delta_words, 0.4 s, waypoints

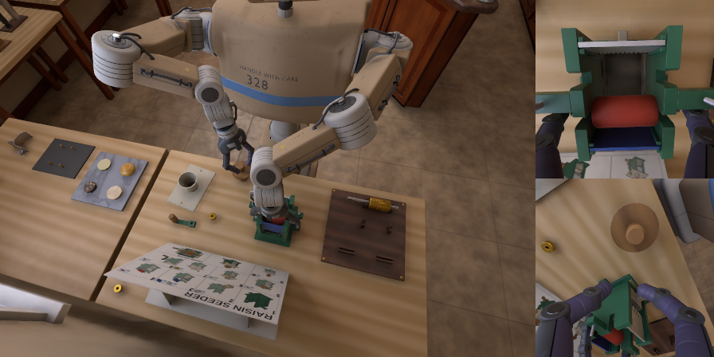R -116 769 464, 17 97 -19, 77 0 64, 28, tips 0 -23 146, 0 22 146. L -14 817 301, 4 99 10, 97 -1 -23, 126, tips 0 74 146, 0 -73 147. Base. Camera 913, -4 88 48, 100 4 0

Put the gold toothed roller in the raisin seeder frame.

R tipaway 0 open 1t500500500i500500500 L up 12t500500500i500499500
